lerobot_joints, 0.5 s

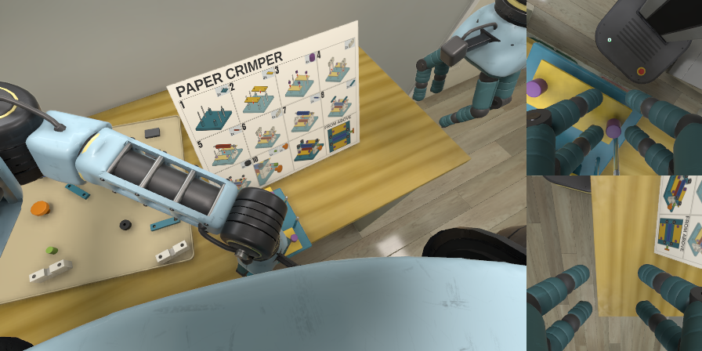R joints 101 91 -76 130 106 -109 28, 323 -343 305, 0 0 -100, 97 24 0, 40, tips 19 -28 131, 19 28 131, -19 28 131, -19 -28 132. L joints 83 6 -109 127 -107 74 -104, 190 -38 78, -6 -6 -100, -68 73 0, 18, tips 18 17 131, 19 -17 131, -19 -17 131, -19 18 131. Torso joints 761. Base. Head -13 63. Camera 114 -16 601, 44 -10 -89, -22 -98 0
{"right_j1.pos": 100.7, "right_j2.pos": 91.1, "right_j3.pos": -75.7, "right_j4.pos": 130.4, "right_j5.pos": 106.4, "right_j6.pos": -109.0, "right_j7.pos": 28.0, "right_grip.pos": 36, "right_thumb_x.pos": 18.6, "right_thumb_y.pos": -28.2, "right_thumb_z.pos": 131.1, "right_index_x.pos": 18.6, "right_index_y.pos": 27.8, "right_index_z.pos": 131.1, "right_middle_x.pos": -18.6, "right_middle_y.pos": 27.8, "right_middle_z.pos": 131.4, "right_ring_x.pos": -18.6, "right_ring_y.pos": -28.4, "right_ring_z.pos": 131.6, "left_j1.pos": 83.0, "left_j2.pos": 6.2, "left_j3.pos": -109.2, "left_j4.pos": 126.6, "left_j5.pos": -106.8, "left_j6.pos": 73.8, "left_j7.pos": -103.8, "left_grip.pos": 16, "left_thumb_x.pos": 18.2, "left_thumb_y.pos": 16.9, "left_thumb_z.pos": 131.2, "left_index_x.pos": 18.6, "left_index_y.pos": -17.4, "left_index_z.pos": 131.3, "left_middle_x.pos": -18.6, "left_middle_y.pos": -17.5, "left_middle_z.pos": 131.3, "left_ring_x.pos": -18.6, "left_ring_y.pos": 17.7, "left_ring_z.pos": 130.9, "t1.pos": 761.3, "forward.pos": 0.0, "left.pos": 0.0, "turn_left.pos": 0.0, "pan.pos": -12.6, "tilt.pos": 63.1}

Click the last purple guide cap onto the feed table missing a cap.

{"right_j1.pos": 100.7, "right_j2.pos": 91.1, "right_j3.pos": -75.7, "right_j4.pos": 130.4, "right_j5.pos": 106.4, "right_j6.pos": -109.0, "right_j7.pos": 28.0, "right_grip.pos": 35, "right_thumb_x.pos": 18.6, "right_thumb_y.pos": -28.2, "right_thumb_z.pos": 131.0, "right_index_x.pos": 18.6, "right_index_y.pos": 27.9, "right_index_z.pos": 131.0, "right_middle_x.pos": -18.6, "right_middle_y.pos": 27.9, "right_middle_z.pos": 131.3, "right_ring_x.pos": -18.6, "right_ring_y.pos": -28.5, "right_ring_z.pos": 131.6, "left_j1.pos": 83.7, "left_j2.pos": 6.4, "left_j3.pos": -107.9, "left_j4.pos": 127.3, "left_j5.pos": -105.5, "left_j6.pos": 74.6, "left_j7.pos": -103.8, "left_grip.pos": 0, "left_thumb_x.pos": 18.2, "left_thumb_y.pos": 6.7, "left_thumb_z.pos": 131.2, "left_index_x.pos": 18.6, "left_index_y.pos": -5.7, "left_index_z.pos": 131.4, "left_middle_x.pos": -18.6, "left_middle_y.pos": -6.0, "left_middle_z.pos": 131.3, "left_ring_x.pos": -18.6, "left_ring_y.pos": 8.1, "left_ring_z.pos": 131.0, "t1.pos": 761.3, "forward.pos": 0.1, "left.pos": -0.1, "turn_left.pos": 0.0, "pan.pos": -12.6, "tilt.pos": 63.1}
